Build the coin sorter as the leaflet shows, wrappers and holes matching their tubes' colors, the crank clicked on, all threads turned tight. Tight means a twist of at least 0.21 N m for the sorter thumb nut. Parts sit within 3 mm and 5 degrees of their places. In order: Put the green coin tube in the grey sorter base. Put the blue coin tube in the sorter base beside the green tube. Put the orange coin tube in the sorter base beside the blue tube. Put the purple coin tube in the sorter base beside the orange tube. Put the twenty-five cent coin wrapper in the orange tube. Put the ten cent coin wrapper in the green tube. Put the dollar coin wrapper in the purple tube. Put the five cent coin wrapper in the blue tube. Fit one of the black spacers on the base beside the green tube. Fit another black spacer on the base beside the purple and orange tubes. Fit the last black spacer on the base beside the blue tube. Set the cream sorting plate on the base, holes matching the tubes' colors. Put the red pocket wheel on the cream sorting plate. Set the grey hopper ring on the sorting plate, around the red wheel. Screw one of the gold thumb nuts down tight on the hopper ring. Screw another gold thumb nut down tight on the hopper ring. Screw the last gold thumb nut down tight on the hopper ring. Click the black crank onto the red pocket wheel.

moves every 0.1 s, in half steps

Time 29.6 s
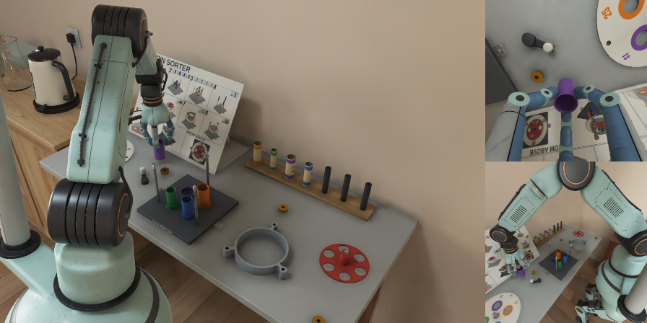C536 R433691536500600500489500599029t500477646i519511646m480512646e438577467

R536442443500490500500
R554462417500486500500
R566486402500484500500
R571496392498482500500
R568496394498482500500
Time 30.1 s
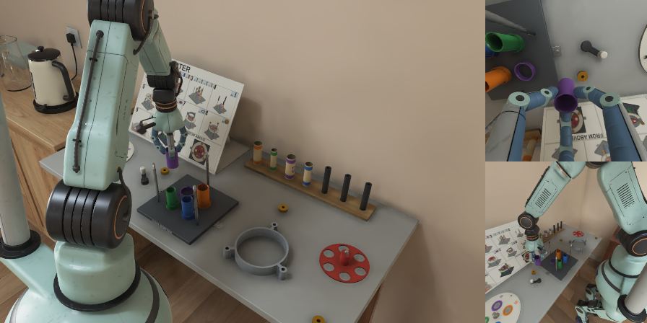C536 R448684514500600501476499597029t500477646i519511646m480512646e445561451

R566496396498482500500
R561500403498484500500
R545512432498488500500
R526524462
R509520485498498498500
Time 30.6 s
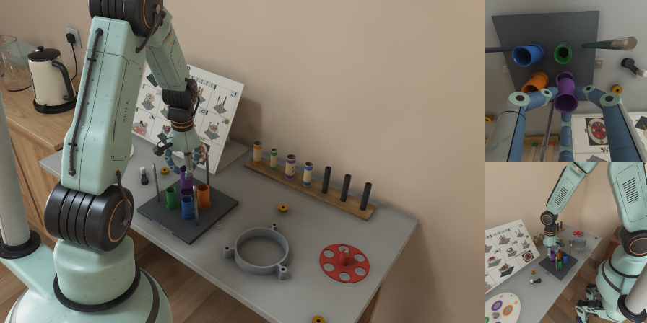C536 R462687493500600500464500593029t500477646i519511646m480512646e451555441

hold
R500500500
R500500500500500500500
hold
R500502500
R500510500
